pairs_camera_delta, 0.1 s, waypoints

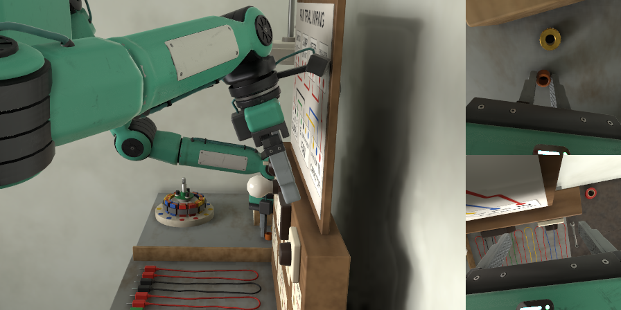R 77 33 722, 34 90 28, -1 30 -95, 110. L 103 224 1428, -1 96 30, 91 13 -39, 22. Base. Camera 653, 1 -96 -30

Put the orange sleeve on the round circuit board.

R: position x=+0 y=+0 z=+0 rotation rx=+0.1 ry=-0.1 rz=+0.4 | L: position x=-55 y=-68 z=+16 rotation rx=+0.2 ry=-0.1 rz=+0.0 grip=-11 | base forward=+0 left=+0 turn_left=+0.0
